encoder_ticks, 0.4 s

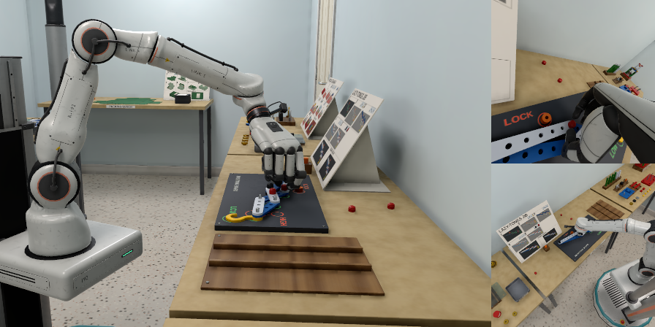R joints -44 12 100 -65 76 74, 564 291 27, 4 -3 -100, 84 -54 5, 14, tips 24 41 155, 25 91 157, 9 61 105, -14 57 94, -30 56 84. Torso joints 300. Base. Camera 937 -797 372, -40 89 -24, 91 41 1
1552,2189,3185,1308,2913,2888,14,24,41,155,25,91,157,9,61,105,-14,57,94,-30,56,84,300,0,0,2048

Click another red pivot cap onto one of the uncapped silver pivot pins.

1523,2164,3184,1328,2873,2821,12,24,43,155,25,91,156,9,62,105,-14,57,94,-30,56,84,300,0,0,2048
